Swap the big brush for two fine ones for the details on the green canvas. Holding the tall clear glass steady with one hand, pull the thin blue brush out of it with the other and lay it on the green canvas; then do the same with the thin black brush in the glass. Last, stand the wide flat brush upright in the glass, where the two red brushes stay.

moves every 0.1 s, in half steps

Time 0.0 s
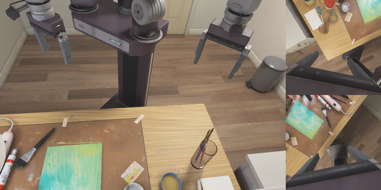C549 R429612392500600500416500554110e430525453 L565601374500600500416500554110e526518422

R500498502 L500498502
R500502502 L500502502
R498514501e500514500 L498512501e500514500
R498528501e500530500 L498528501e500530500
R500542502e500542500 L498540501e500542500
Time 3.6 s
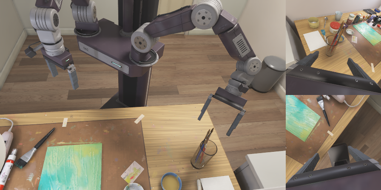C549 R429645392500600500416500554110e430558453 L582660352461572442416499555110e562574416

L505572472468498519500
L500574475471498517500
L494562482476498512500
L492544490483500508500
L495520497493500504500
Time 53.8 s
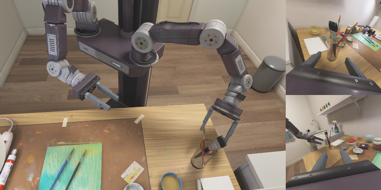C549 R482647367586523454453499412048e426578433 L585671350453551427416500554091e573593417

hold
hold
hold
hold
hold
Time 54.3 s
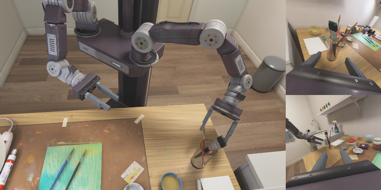C549 R482647367586523454453499412048e426578433 L585671350453551427416500554091e573593417

hold
hold
hold
hold
hold
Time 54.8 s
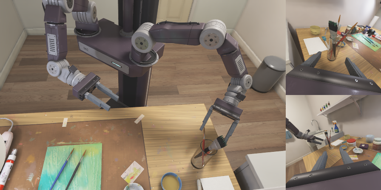C549 R482647367586523454453499412048e426578433 L585671350453551427416500554091e573593417

done
